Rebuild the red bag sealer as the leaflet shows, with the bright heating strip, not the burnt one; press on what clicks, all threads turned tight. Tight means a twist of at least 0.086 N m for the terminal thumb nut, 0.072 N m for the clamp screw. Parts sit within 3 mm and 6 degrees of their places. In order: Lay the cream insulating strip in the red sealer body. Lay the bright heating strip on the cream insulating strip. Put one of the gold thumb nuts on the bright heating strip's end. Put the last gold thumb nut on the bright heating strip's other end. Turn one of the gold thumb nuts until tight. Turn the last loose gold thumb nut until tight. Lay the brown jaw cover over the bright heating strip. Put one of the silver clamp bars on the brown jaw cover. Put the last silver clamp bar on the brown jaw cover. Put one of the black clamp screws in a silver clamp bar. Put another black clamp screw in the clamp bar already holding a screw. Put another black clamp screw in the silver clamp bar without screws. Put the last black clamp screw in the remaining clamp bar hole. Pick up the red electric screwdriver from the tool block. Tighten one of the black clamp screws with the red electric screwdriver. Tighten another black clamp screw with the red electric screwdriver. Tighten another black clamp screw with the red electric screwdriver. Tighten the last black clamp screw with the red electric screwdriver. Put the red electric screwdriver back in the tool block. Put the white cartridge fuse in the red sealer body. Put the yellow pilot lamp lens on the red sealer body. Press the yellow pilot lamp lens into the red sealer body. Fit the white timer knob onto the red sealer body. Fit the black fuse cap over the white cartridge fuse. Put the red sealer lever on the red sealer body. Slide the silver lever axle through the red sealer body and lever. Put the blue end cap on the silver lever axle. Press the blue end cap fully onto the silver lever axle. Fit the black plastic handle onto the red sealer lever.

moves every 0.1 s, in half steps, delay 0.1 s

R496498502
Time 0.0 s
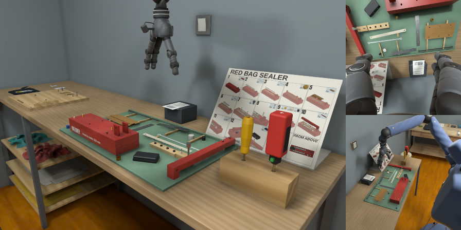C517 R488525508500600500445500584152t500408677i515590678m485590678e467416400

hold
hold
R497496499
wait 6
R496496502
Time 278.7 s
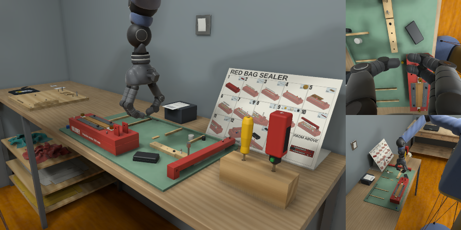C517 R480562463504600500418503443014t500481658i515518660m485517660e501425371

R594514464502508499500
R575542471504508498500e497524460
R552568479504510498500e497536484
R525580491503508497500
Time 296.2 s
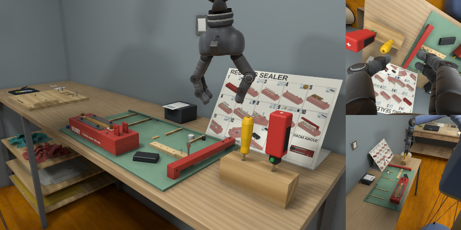C517 R536532418512598514411504546063t500456676i515542678m485543678e487416308

R581474441503524501500e492492482
R581474446503522501500e493500485
R574480449504520498500e494500492
R558492458502518499500e498506495
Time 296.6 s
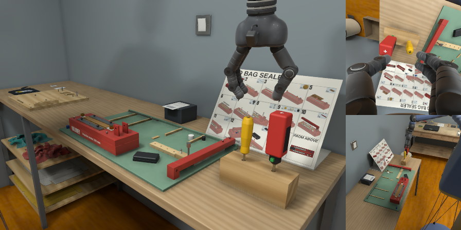C517 R554527405513598515421501561063t500456676i515542678m485543678e485414304

R537504475502512499500e502506505
R517518488499506498500e506508508
R503516497499502498500
hold
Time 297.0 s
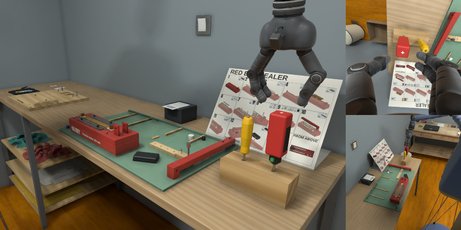C517 R562529400514598515426500567063t500456676i515542678m485543678e485415304

hold
hold
hold
hold
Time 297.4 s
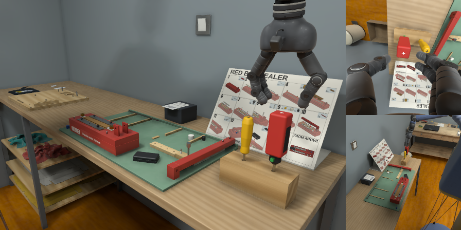C517 R562529400514598515426500567063t500456676i515542678m485543678e485416304

hold
hold
hold
R496496500
R496494500
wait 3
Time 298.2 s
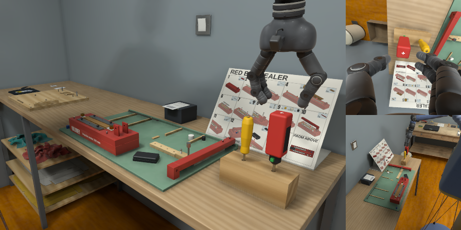C517 R562529400514598515426500567063t500456676i515542678m485543678e485415304

R496492502496462502500
R498488501493426503500
R501484502493412503500e517484534
R498486501495410502500e519478542
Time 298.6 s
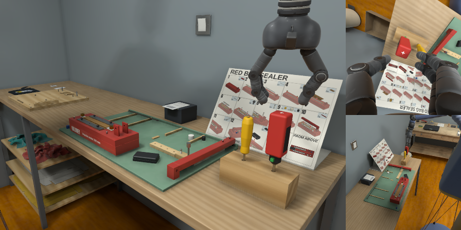C517 R562528400505599516404501528063t500456676i515542678m485543678e487413308

R498486501497410503500e519480542
R498486501502410504500e519480546
R497490499503412503500e520486548
R497496499505416502500e520490548
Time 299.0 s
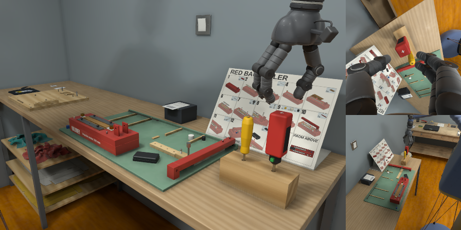C517 R562526400493599515408499461063t500456676i515542678m485543678e490408316

R498508501505432502500
R498518501505454502500
R498512501503478501500
hold
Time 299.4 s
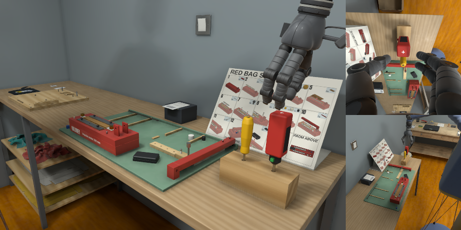C517 R562529400485598515428500431063t500456676i515542678m485543678e492408322

hold
hold
hold
R496498502
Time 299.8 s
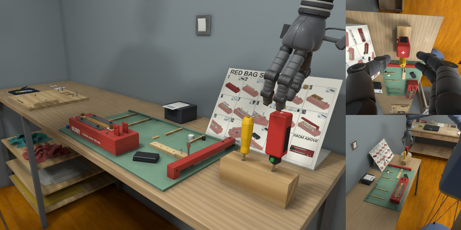C517 R562529400486598515428500431063t500456676i515542678m485543678e492408322

hold
hold
hold
R497518499
R500542500500498500500
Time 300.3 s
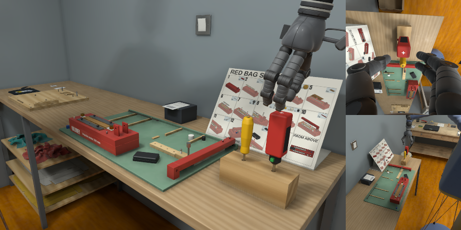C517 R562529400486598515428500431063t500456676i515542678m485543678e493408322

R500566500
R498580501
R496586502
R496578500499498498500
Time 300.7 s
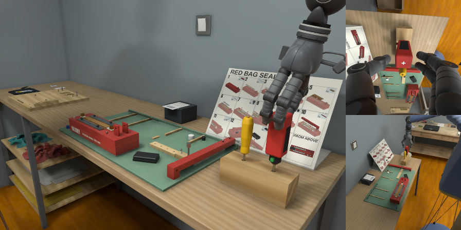C517 R563546400485598514429499430063t500456676i515542678m485543678e495417327

R496560500e510536526
R496546500e508528523
R496522500e505516515
hold
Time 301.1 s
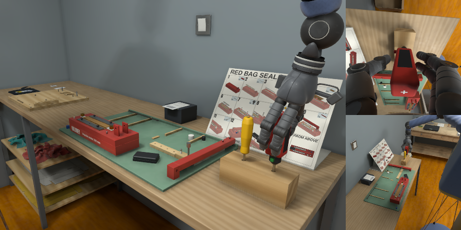C517 R563559400485598514429499429063t500456676i515542678m485543678e496422330

hold
Rt500504500i500496500m500496500
Rt500505500i500495500m500495500
hold
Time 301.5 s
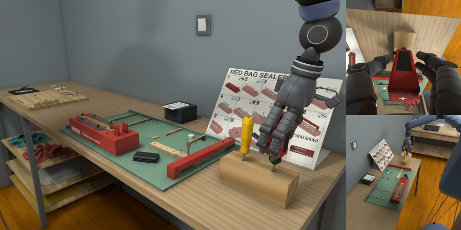C517 R562559400485598514429499429060t500458677i515541678m485541678e495422330

Rt500505500i500495500m500495500
Rt500505500i500495500m500496500
Rt500505500i500495500m500496500
Rt500505500i500495500m500496500
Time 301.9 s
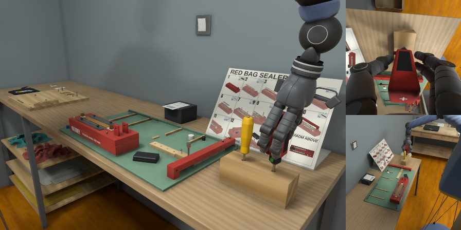C517 R563559400485598514429499429049t500464677i515535678m485536678e495422330

Rt500505500i500495500m500496500
Rt500505500i500495500m500496500
Rt500505500i500495500m500496500
Rt500499500i500501500m500496500
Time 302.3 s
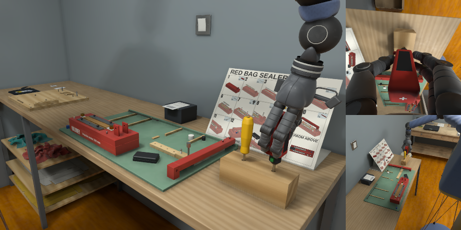C517 R563559400485598514429499429039t500469677i515531678m485531678e495422329

Rt500501500i500499500m500501500
Rt500512496i500491497m500493498
Rt500524491i500481494m500484495
Rt500532487i500475492m500476493
Rt500530488i500475492m500477493
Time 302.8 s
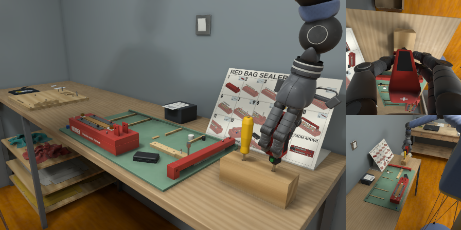C517 R562559400485598514429499429035t500472676i515530678m485530677e495422330

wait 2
R496486502
R496474502
R498458501
R498446501
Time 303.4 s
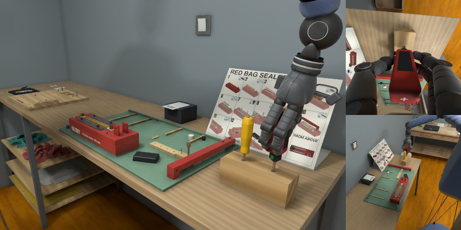C517 R562555400485598514429499429035t500472676i515530678m485530677e495420328

R496438502
R496438502
R498438501
R497442499
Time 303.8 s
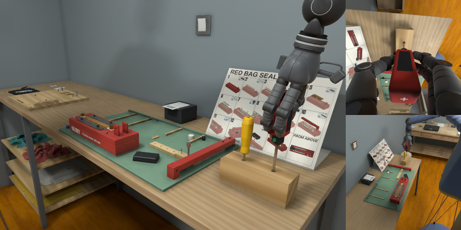C517 R563543400486598514429500429035t500472676i515530678m485530677e494414325

R498438501
R496430502
R496416502e498466501
R493404503e498458505
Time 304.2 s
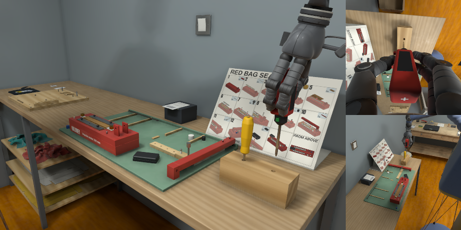C517 R563528400486598514429500430035t500472676i515530678m485530677e492407322

R478400514
R460408529
R437432546
R419462559
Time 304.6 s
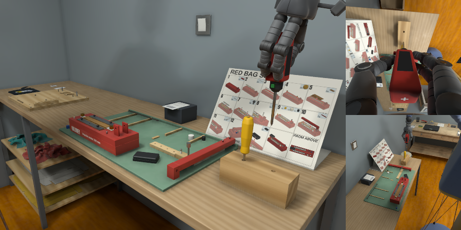C517 R555510406486598514429500430035t500472676i515530678m485530677e490400318

R412484564e501500502
R411492566e503500507
R408496568e504502509
R409496565e506504513
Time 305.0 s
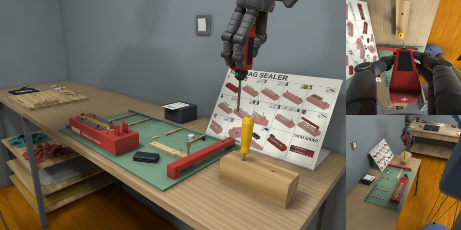C517 R536509419486598514429500430035t500472676i515530678m485530677e490399318

R407494566e507504515
R410494567e509504520
R410496567e511504524
R408496568e512504532
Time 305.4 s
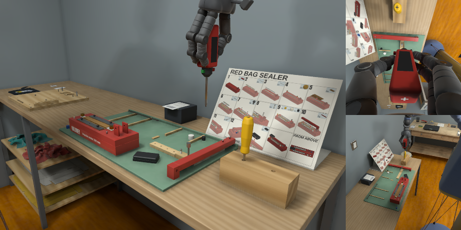C517 R516509434486598514429500430035t500472676i515530678m485530677e492399322

R411496564e512504532
R409496565e513500538
R411494564e514502540
R409494565e514504546
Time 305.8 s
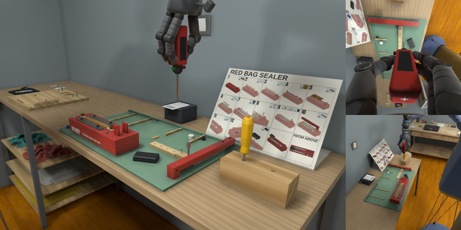C517 R497509448486598514429500430035t500472676i515530678m485530677e494398332

R409494565e514500551
R409496565e514500555
R410494567503502501500e513506558
R411496564e512504560
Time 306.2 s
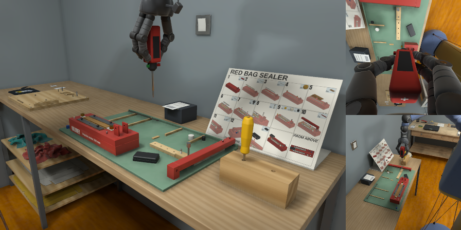C517 R478509462486598514429500430035t500472676i515530678m485530677e497398345

R411496564e511502572
R411494564e509504577
R411494564e507504578
R411498564e504502582
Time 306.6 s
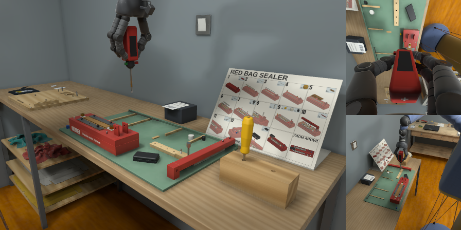C517 R459509476486598514428500430035t500472676i515530678m485530677e499398363

R411506564
R417518559
R435548545
R454576530e504556549
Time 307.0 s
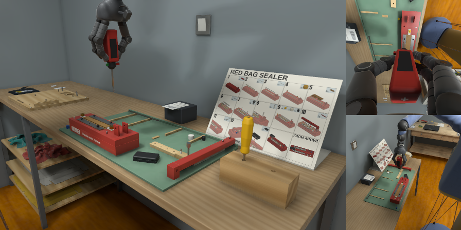C517 R442515488486598514428500430035t500472676i515530678m485530677e500402382

R475586513e502562530
R493580503e505558506
R499566498e505550496
R499544498
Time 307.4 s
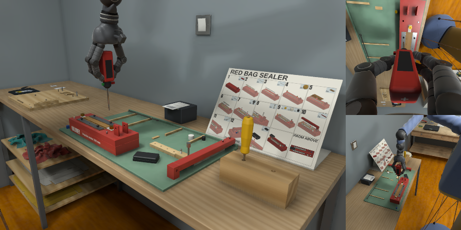C517 R439532490485598515429500430035t500472676i515530678m485530677e500413388

R497522499t500528489m500476492
hold
R497496499
hold
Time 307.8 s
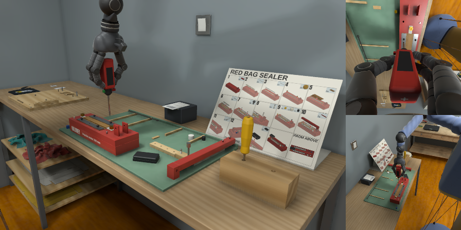C517 R439536490485598515428500430035t500472676i515530678m485530677e500416388

hold
hold
R498496501
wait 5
R499506498
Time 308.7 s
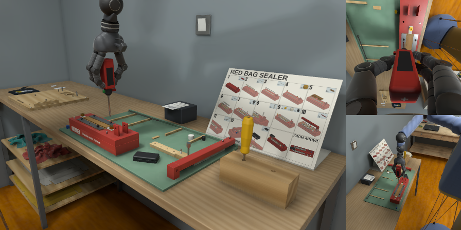C517 R439536490485598515428500430035t500472676i515530678m485530677e500416388

R499514498
R497514499
R497508499
hold
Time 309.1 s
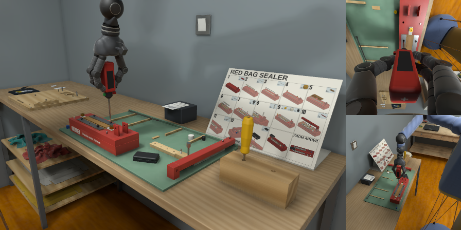C517 R439539490485598515429500430035t500472676i515530678m485530677e500418388

hold
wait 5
R497498499
R497500499
R497500499
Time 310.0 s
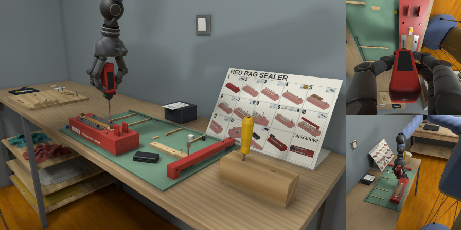C517 R440540489485598515428500430035t500472676i515530678m485530677e500419388

R498502501
R498506501
R498508501
R498506501
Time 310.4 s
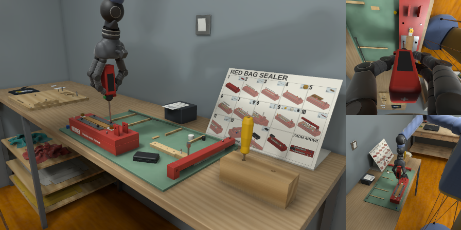C517 R440541489485598515428500430035t500472676i515530678m485530677e500420388

R496506500
hold
hold
hold
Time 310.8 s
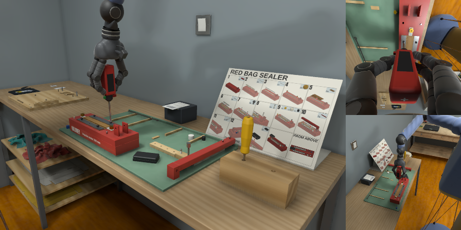C517 R440541489485598515428500430035t500472676i515530678m485530677e500420388

hold
hold
hold
hold
